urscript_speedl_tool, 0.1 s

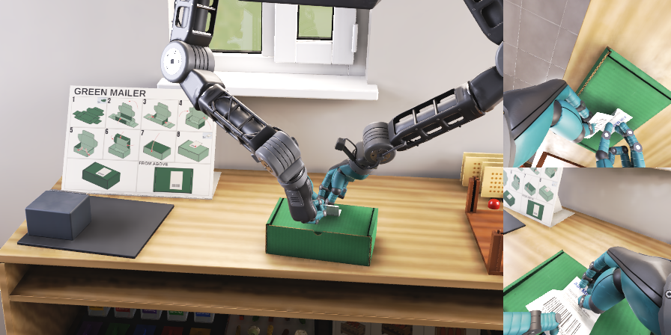R 180 773 1636, -40 90 -19, -14 15 98, 10, tips 15 33 124, 24 60 125, 6 56 122, -10 40 66. L 160 744 1570, 61 36 71, 5 -91 42, 0, tips 15 -40 123, 23 -49 125, 7 -50 124, -10 -43 56. Base. Camera 867, 0 38 92, 100 -1 0

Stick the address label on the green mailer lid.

speedl(in_tool([0.000, 0.000, 0.000, 0.00, 0.00, 0.00]), a=5) # right
rq_move(215) # right
set_thumb([0.000, 0.000, 0.000]) # right
set_index([0.000, 0.000, 0.000]) # right
set_middle([0.001, 0.011, 0.011]) # right
set_ring([0.000, 0.000, 0.000]) # right
speedl(in_tool([0.000, 0.000, 0.000, 0.00, 0.00, 0.00]), a=5) # left
rq_move(255) # left
set_thumb([-0.020, 0.111, 0.030]) # left
set_index([0.008, -0.071, 0.020]) # left
set_middle([0.017, -0.050, 0.020]) # left
set_ring([0.000, 0.000, 0.000]) # left
set_base([0.000, 0.000, 0.00])
